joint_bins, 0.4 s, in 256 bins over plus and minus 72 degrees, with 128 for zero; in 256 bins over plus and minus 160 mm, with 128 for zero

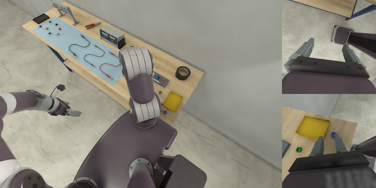R joints 37 39 79 84 -88 46 31, 35 -372 60, -67 -40 -63, -50 86 -2, 38. L joints -20 26 27 94 26 33 91, 419 -4 232, -5 -24 -97, -100 -3 6, 94. Torso joints 875. Camera -22 -52 879, 26 -35 -90, -81 -59 0

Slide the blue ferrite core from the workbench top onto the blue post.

128 130 132 126 125 128 133 103 128 128 128 128 128 128 128 255 128
